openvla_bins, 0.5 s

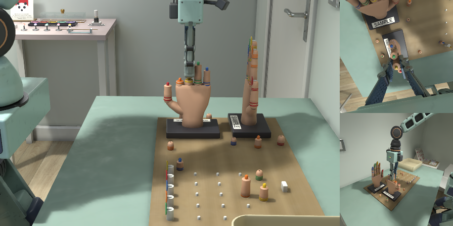R 50 -116 1322, 0 94 35, 0 35 -94, 18. Base. Camera 546, 0 -94 -35

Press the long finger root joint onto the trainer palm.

128 137 131 128 128 128 0 128 128 128
